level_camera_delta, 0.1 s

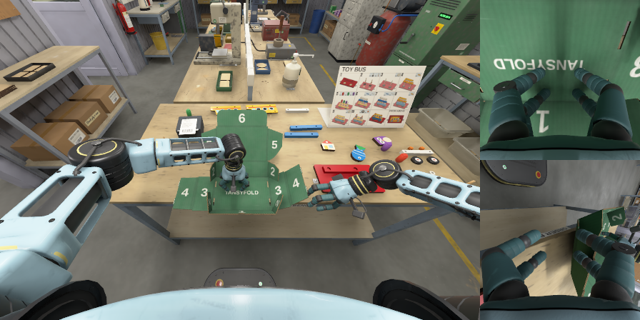R 252 531 233, -69 72 -4, -72 -69 -5, 47, tips 19 -34 123, 19 30 125, -19 29 124, -19 -30 124. L -23 576 326, -1 100 0, -100 -1 -1, 41, tips 19 28 131, 19 -29 131, -19 -24 130, -19 28 131. Base. Head 0 52. Camera 1443, 0 78 62, 100 0 0

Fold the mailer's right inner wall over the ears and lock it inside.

R467468528501487489516t500494500i500510499m500519498r500490500 L500508499500500500498t500497501i500499500m500494501r500501500 B500500500 E500500
